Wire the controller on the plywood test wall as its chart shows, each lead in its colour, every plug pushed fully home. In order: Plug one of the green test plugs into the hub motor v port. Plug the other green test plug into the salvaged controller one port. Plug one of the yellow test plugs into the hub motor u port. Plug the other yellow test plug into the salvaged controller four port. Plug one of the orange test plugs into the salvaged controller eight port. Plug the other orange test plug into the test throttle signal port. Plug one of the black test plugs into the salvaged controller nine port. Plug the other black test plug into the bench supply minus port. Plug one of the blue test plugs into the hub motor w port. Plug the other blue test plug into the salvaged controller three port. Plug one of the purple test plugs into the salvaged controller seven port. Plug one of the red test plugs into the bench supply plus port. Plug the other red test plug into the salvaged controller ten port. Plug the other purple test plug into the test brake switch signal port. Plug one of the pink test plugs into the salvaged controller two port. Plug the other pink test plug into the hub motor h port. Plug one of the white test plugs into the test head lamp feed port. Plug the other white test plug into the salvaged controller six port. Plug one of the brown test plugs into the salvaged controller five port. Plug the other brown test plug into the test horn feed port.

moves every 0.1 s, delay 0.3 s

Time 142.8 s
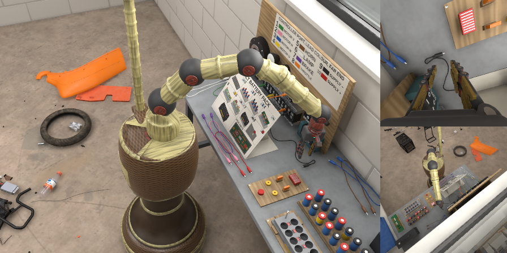C546 R640851544500600506400500500040e554722551

R500497499501536499500
R499497499501537499500
R499497499501537499500
R500497499501536499500
R501497499500536499500
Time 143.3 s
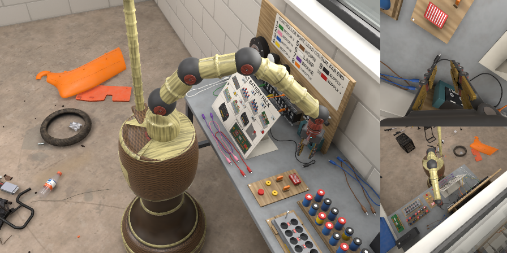C546 R640850543505600506422500562040e552720550

R500498499500536499500
R500498499500536499500
R500498498500535498500
R500497499500535498500
R500497499499535498500
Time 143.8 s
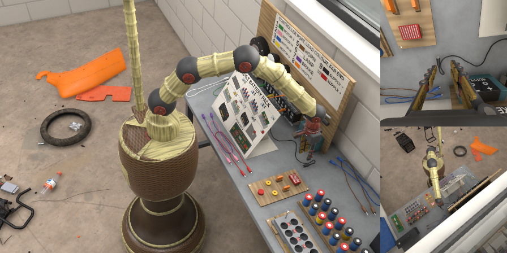C546 R641850542511599502483500599040e550718551

R500497499499534499500
R500497500499534499500
R500497500499533499500
R499497500499530499500
R499497499499523499500
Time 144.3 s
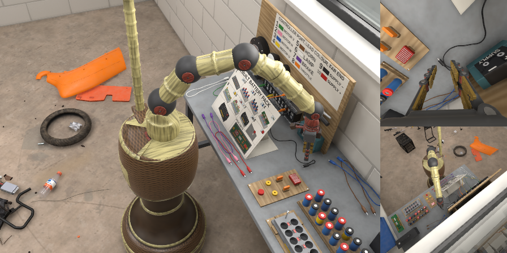C546 R642849542513599495539500592040e549717553

R500497500499515499500
R499497500499508500500
hold
R499498501500500500500
hold
